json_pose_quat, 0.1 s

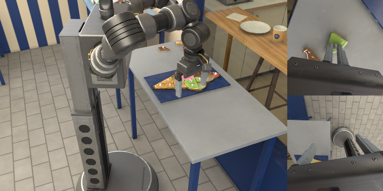R 410 -379 1285, 0 0 -100, -77 -64 0, 110. L 485 580 877, 0 0 -100, -63 -78 0, 12. Base. Camera 317 -1295 1945, -7 79 -61, 100 7 -3
{"right": {"position": [0.410, -0.379, 1.285], "rotation": [0.002, 0.905, -0.426, 0.000], "gripper": 0.110}, "left": {"position": [0.485, 0.580, 0.877], "rotation": [0.002, -0.943, 0.332, -0.001], "gripper": 0.012}, "base": [0.000, 0.000, 0.000]}

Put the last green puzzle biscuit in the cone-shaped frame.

{"left": {"position": [0.485, 0.580, 0.878]}, "base": [0.000, 0.000, -0.001]}
